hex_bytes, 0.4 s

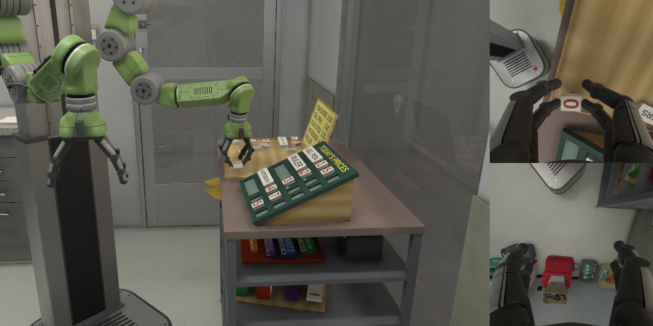R -336 355 948, 0 100 0, 99 0 16, 126, tips 18 -74 147, 18 74 147, -18 74 147, -18 -74 147. L -29 506 1540, -6 98 18, 95 0 32, 30, tips 18 23 147, 18 -23 147, -18 -25 147, -18 24 147. Base. Camera 565, 0 32 95, 100 -1 0

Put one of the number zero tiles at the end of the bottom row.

8008008008008008000008008008008008008008008008008008008006C57CA76D7C080A810C2480080080080080080080080F7F8800800800800800800
